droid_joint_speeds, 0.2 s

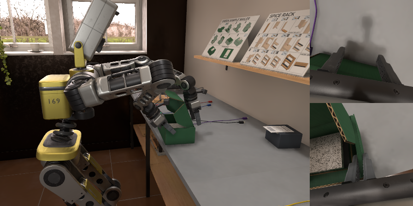R joints 109 19 -126 127 43 -76 125, 440 -77 73, 70 -4 -71, -7 -100 0, 9. L joints 101 3 -116 59 99 -66 -125, 593 16 82, 27 1 -96, 0 -100 -1, 70. Torso joints 347. Base. Camera 141 -1064 511, 20 94 -28, 98 -21 1

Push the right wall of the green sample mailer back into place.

[0.07, 0.32, -0.17, 0.03, -0.27, 0.38, -0.32, 1.00, -0.06, -0.06, 0.07, -0.20, 0.12, -0.14, -0.17, 0.36, 0.000, 0.000, 0.000, 0.00]
